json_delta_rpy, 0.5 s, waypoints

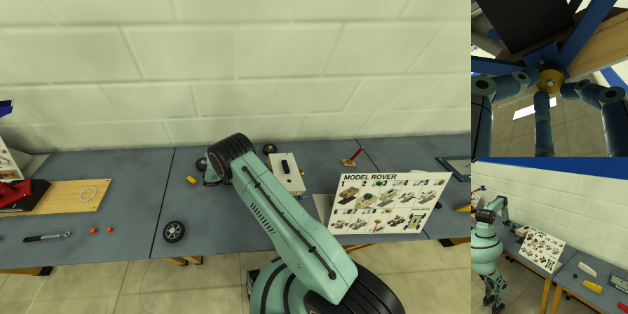R 433 39 130, -1 -100 0, 57 0 82, 22, tips 0 -21 146, 4 19 142, -17 0 143. Base. Camera 42 205 767, 62 -4 -78, -7 -100 0

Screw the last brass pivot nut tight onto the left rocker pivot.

{"arm": {"position": {"x": 1.3, "y": -1.2, "z": -1.8}, "rotation": {"roll": 0.3, "pitch": -9.2, "yaw": 0.0}, "grip": 0.02, "thumb": {"thumb_x": 0.0, "thumb_y": 14.2, "thumb_z": -6.7}, "index": {"index_x": -5.0, "index_y": -20.0, "index_z": -6.0}, "middle": {"middle_x": 17.0, "middle_y": 0.0, "middle_z": -6.0}}, "base": {"forward": 0.2, "left": -0.1, "turn_left": 0.0}}
